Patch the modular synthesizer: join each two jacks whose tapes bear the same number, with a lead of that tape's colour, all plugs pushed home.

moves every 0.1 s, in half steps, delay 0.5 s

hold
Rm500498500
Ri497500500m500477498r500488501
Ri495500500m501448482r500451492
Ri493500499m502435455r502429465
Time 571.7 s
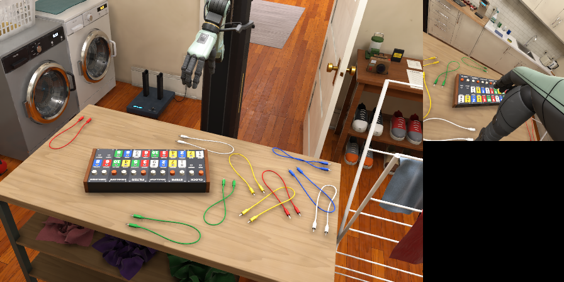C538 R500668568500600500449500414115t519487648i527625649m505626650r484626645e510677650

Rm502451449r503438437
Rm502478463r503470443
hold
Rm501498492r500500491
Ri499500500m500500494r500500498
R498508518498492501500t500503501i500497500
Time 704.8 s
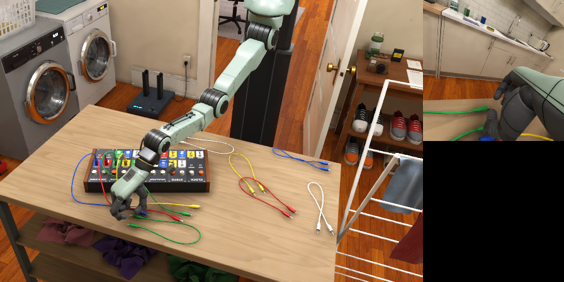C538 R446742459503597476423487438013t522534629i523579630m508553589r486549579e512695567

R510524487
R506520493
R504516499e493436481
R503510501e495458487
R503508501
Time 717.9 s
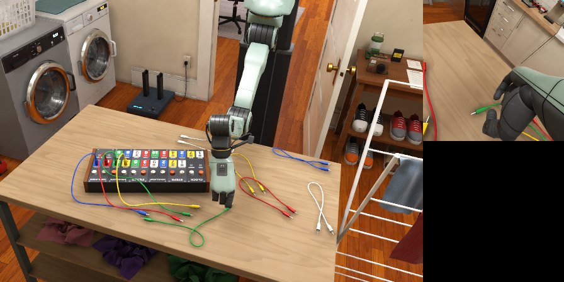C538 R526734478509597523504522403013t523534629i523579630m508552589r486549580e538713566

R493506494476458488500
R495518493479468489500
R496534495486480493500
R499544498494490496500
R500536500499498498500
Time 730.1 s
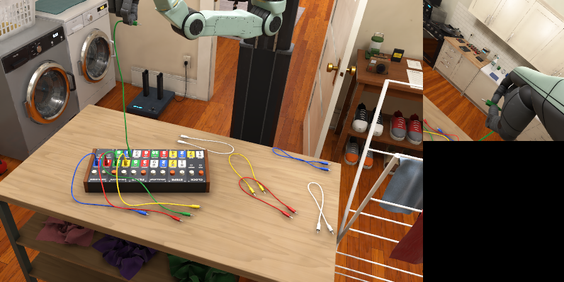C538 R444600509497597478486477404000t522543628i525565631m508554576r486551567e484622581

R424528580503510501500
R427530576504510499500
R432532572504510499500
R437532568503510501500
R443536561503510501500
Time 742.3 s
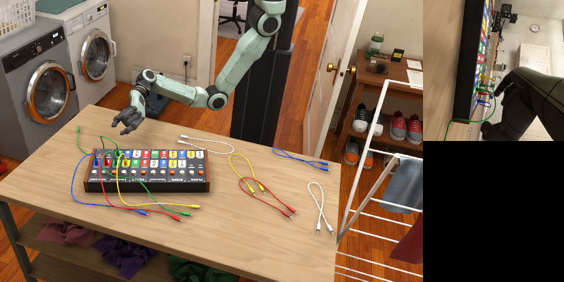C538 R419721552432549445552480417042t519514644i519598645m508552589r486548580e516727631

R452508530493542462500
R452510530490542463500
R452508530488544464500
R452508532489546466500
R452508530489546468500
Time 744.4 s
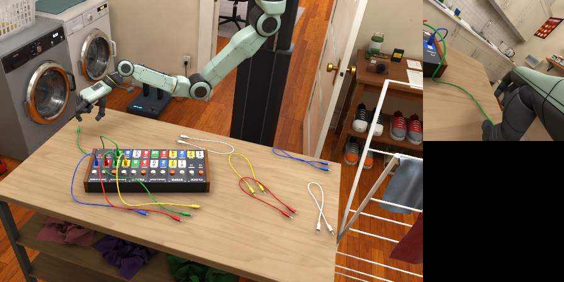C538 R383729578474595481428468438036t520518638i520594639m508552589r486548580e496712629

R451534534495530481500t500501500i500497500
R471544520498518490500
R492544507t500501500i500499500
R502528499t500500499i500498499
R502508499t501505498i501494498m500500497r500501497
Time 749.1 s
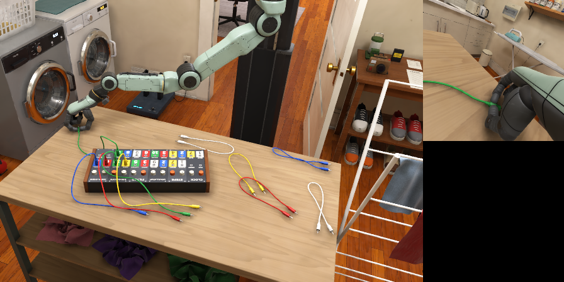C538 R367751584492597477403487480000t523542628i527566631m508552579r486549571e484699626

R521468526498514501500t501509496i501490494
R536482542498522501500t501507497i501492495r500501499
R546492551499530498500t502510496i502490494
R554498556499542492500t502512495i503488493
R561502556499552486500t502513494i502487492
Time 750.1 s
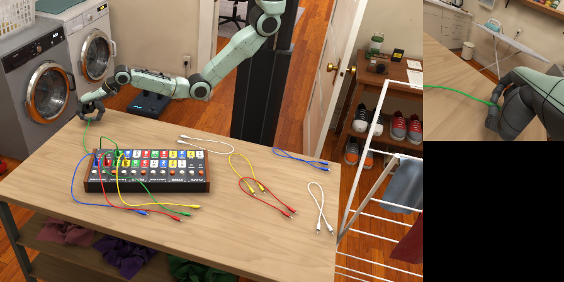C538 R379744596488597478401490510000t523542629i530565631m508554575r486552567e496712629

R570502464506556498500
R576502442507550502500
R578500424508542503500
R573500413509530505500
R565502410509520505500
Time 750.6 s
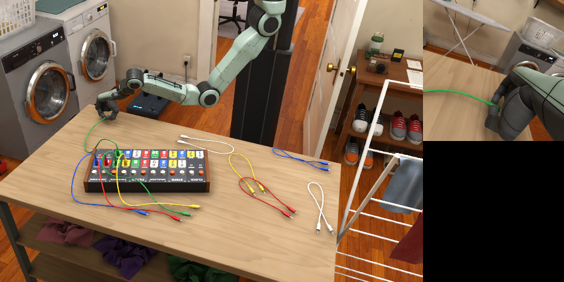C538 R394745602486597482417498555000t523542628i525565631m508554575r486552567e506719625

R559504410508510503500
R550508416507504502500
R537516431t502515492i503486491
R526522451502500499500
R515524473t502516492i503485490
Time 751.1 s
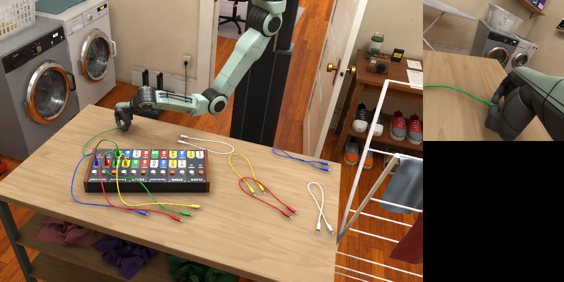C538 R415745584477597496448492585000t523542628i525565631m508554575r486552567e513720611

R507518486t502513493i503487492
Rt501508496i501491495m500500499
R502502499t501507497i501493496
hold
Rm500500501
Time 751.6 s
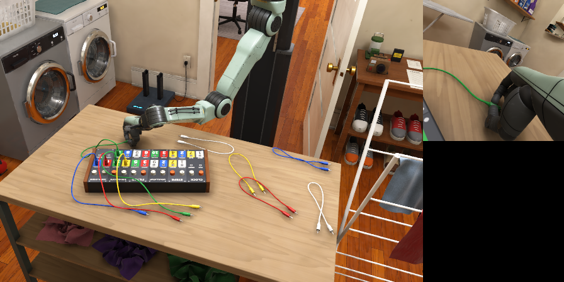C538 R426749566475597501452487587000t523542628i525565631m508554575r486552567e518717600

Rt501505498i501495497m500500501
Rt500501500i500499500m500500501
Rt500499500i500501500m500500499
Rm500500499
Rt500498500i500501500
Ri500501500
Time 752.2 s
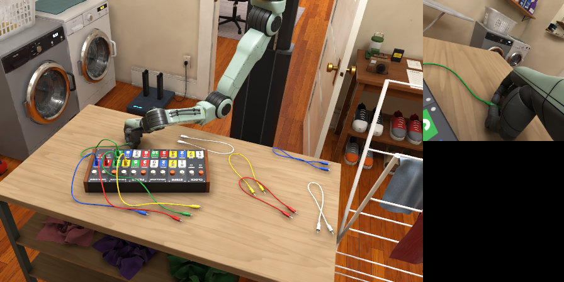C538 R426750565475597501452487587000t523542628i525566631m508554575r486552567e518717600

Rt500495500i499504500
Rt500491500i499511499m500499506r500498505
Rt499487501i498513499m500498510r500498506
Rt499488501i499508499m500499510r500499506
Rt499491502m500500508r500499507
Rt499494501i500499500m500500505r500499506
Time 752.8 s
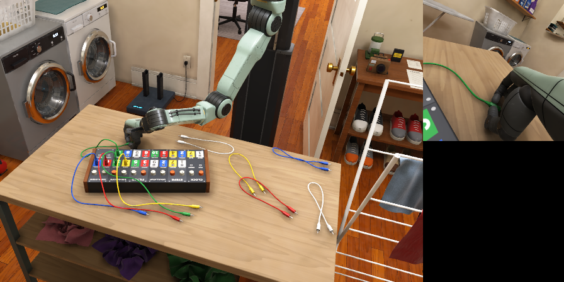C538 R426750565475597501452487587002t523540628i525568631m508554575r486552567e518717600

Rt500496502m500500504r500499505
Rr500499503
Rt500498502
Rt500499501
Rt500500501
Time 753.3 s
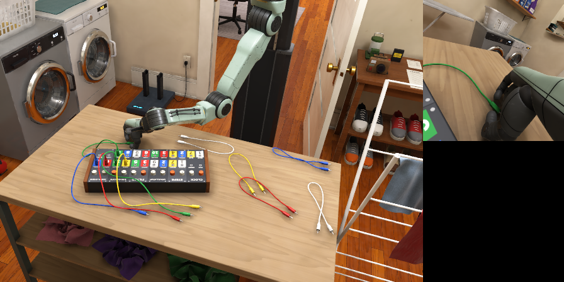C538 R426750565475597500452487587018t522529627i523580630m508553585r486550574e518717600

hold
Rt500500501
Rt500501500
Rt499501501
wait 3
Rt500500501
hold
Rt500501501
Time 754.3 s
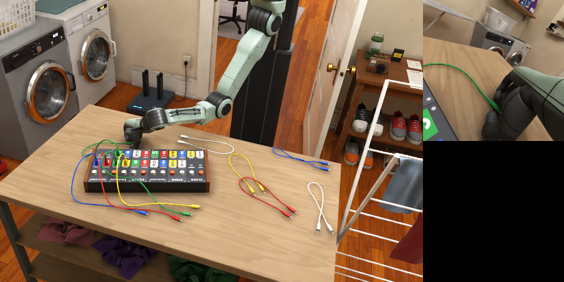C538 R426750564476597500452488587016t522530628i523579630m508552589r486548580e518717600

hold
R498500501
R498486501
R501474504t499500500
R511466506
R521470511t500501499
R527474515t500502499
R526484516
R514492507t500502500
hold
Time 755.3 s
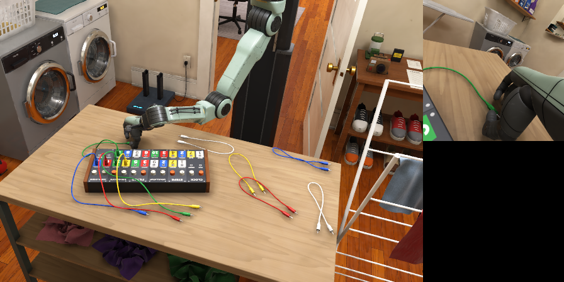C538 R427746565476597501452487587015t522531629i523579630m508552589r486548580e518717599

hold
R498474501501498497500
R496452500500492494500
R491460499497480486500
R487482499496466478500
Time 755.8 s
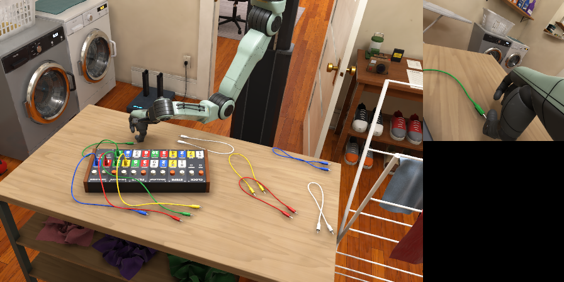C538 R432741568475597500452487587013t522533628i523579630m508552589r486548580e521720601

R485494500496456474500
R486498497497452471500
R488500498498450473500
R488500498497446477500
R488498496496444480500
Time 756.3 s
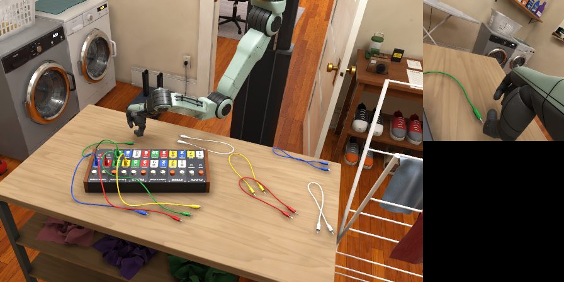C538 R431734568483599497441492581013t522534629i523579630m508552589r486548580e519718601

R488498496497446482500
R490500497495446483500
R490502497496444484500
R490500497496442489500
R491498495494442490500
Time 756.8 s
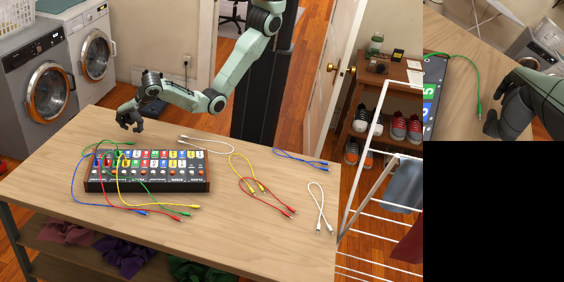C538 R429734567511599494411512544013t522534629i523579630m508552589r486548580e512716605

R494500496493444492500
R492500497493444494500
R494500496491442495500
R494498496488444498500
R495500498487444501500
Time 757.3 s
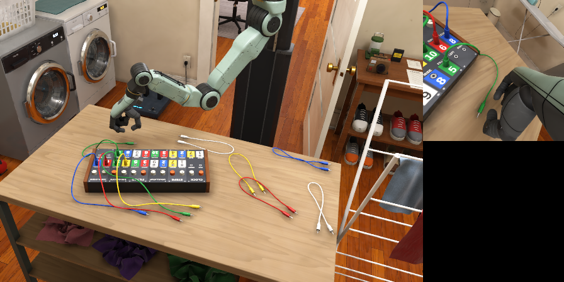C538 R427734566526596502404527492013t522534629i523579630m508552589r486548580e505713610

R495500498486444501500
R493498498482446503500
R493500498481446505500
R493500498478446509500
R495498498476448510500
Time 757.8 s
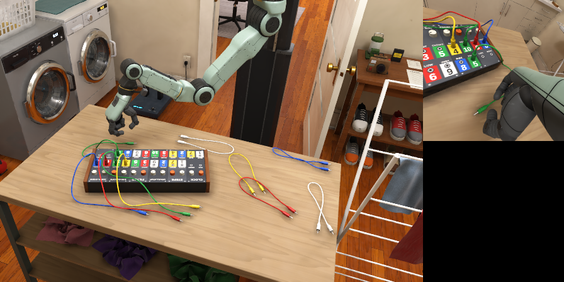C538 R425734565527596510424528441013t522534629i523579630m508552589r486548580e499710614

R494498500475452512500
R492502501473456513500
R491512499475462512500
R493524498480472510500
R497538499489486504500
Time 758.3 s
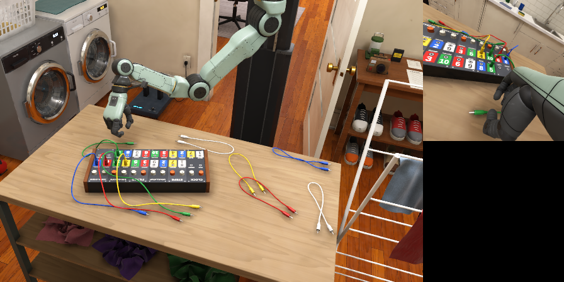C538 R423734564519598506460513409013t522534629i523579630m508552589r486548580e494707618

R500544500496496501500
R500528500
hold
hold
R501500502
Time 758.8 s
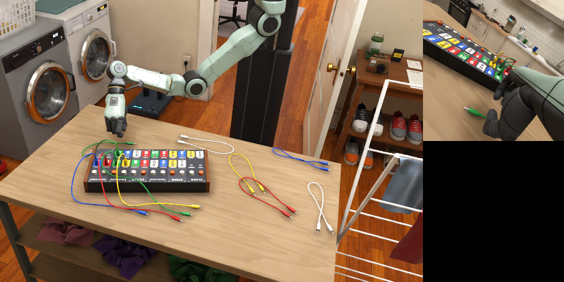C538 R420737563508599488499488401013t522534629i523579630m508552589r486548580e491706623

hold
hold
R515516500499490498500
R529530502499484498500
R527532502500488500500
R518524502
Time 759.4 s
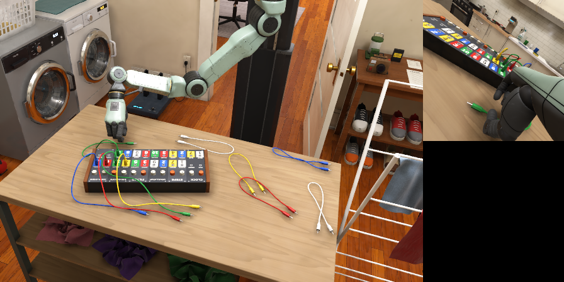C538 R420742563508599487499487401013t522534629i523579630m508552589r486548580e491707624

R511520500
R504516500
R500510500
R500506500
hold
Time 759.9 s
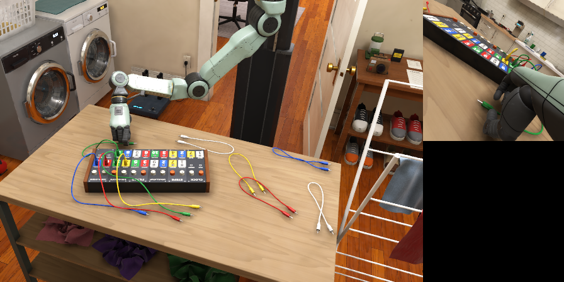C538 R425748564509599488508487401013t522534629i523579630m508552589r486548580e493709624

hold
Rt500502501i500497500
Rt500503501i500495500
hold
Rt500503500i500495500
Ri500495500
hold
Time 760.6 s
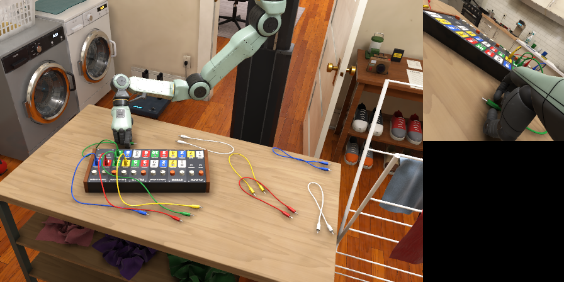C538 R426750564509599488508487401012t522534628i523579630m508552589r486548580e495710624

Rt500502501i501495500
Rt500502501i500495500
Rt500502501i500495500
Rt500503501i500495500
Rt501502499i501497498
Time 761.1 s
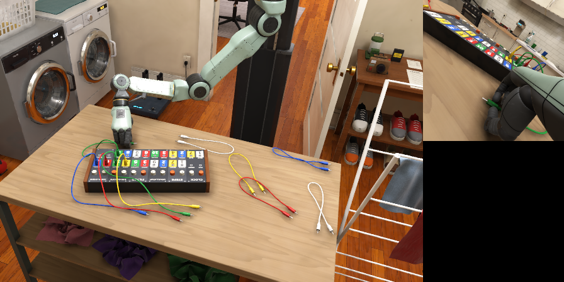C538 R426751564509599488508487401004t522538628i524571631m508552589r486548580e495710624

Rt501508496i502492495m500500497r500501497
Rt502514492i503487491m500500496r500500496
Rt502515492i503486491
R500504500t502516493i503485491m500500496r500500497
Rm500500496r500500497
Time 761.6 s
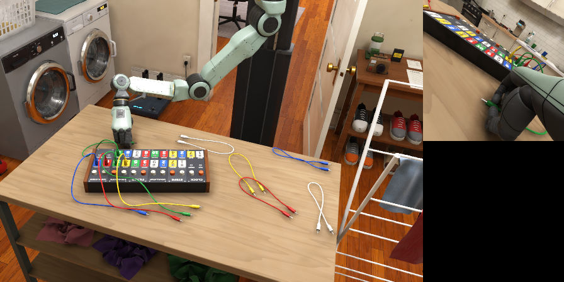C538 R426750564509599488508487401000t522540629i525566631m508552589r486548580e495710624

Rm500500496r500500497
Rm500500496r500501497
Rm500500496r500501497
hold
Rm500500497r500501497
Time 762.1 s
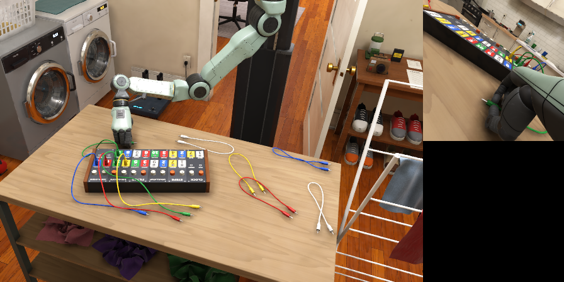C538 R426751564509599488508487401000t522542627i525565630m508553584r486549575e495710624

hold
Rm500501498r500501498
Rr500501498
hold
R499488498t504521489i505479486r500501499
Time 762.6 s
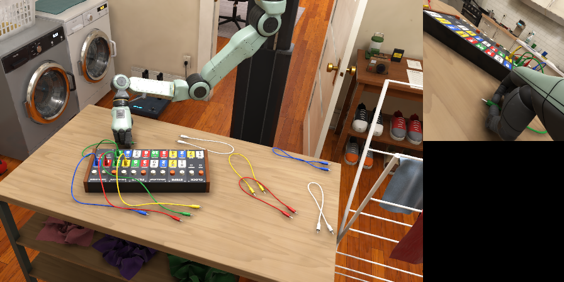C538 R426751564509599488508487401000t522542627i525566630m508553579r486549571e495710624

R500466496t504523487i505478484
R498438490t504524487i505476484
R499414486i506476483
R499398477
R498392468
R504410449500492504500
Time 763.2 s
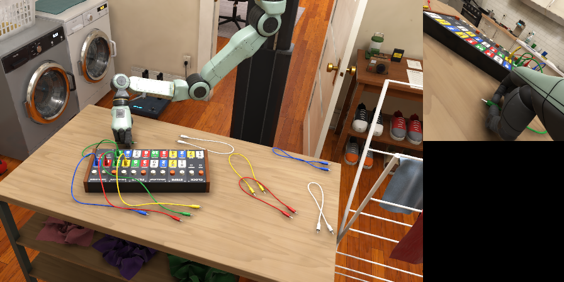C538 R426749564509599488507487401000t522543628i525565631m508554576r486551567e495710624

R516440425498478512500
R527470410497468520500
R530486408496462527500
R530494413494460533500
R528494418492460533500
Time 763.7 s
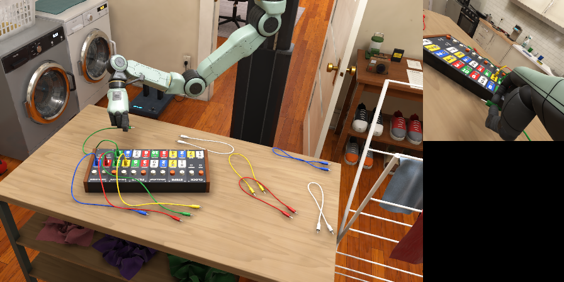C538 R425724557508599488508487401000t522543628i525565631m508554576r486552567e489704620

R529494415493460531500
R529494411495460530500
R527496412496462523500
R527498416501466513500
R520502441497476510500
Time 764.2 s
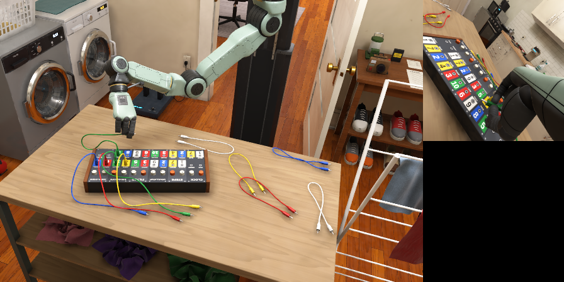C538 R432717533489598484543490410000t522543628i525565631m508554576r486552567e489697606

R510512477486486514500
R505524507476494520500
R501528523468498528500
R502530527466500528500
R503530525470502527500
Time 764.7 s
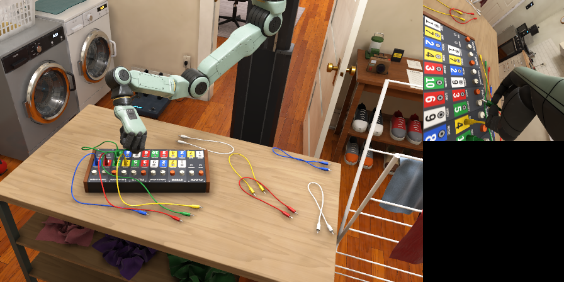C538 R439716509477594475572500431000t522543628i525565631m508554576r486552567e492688592

R503528518473502524500
R503524512477500518500
R501516508485500512500
R500508504
hold
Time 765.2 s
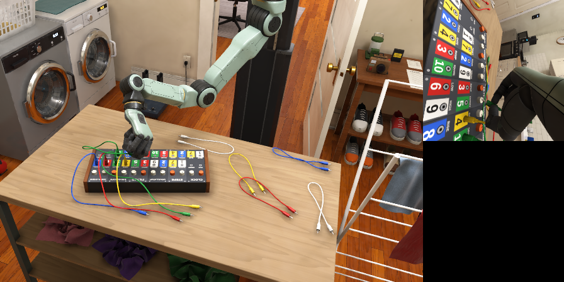C538 R439722511459578453575500434000t522543628i525565631m508554576r486552567e500704600

hold
hold
R501502502487500510500
R503504503472500522500
R504508505467500526500
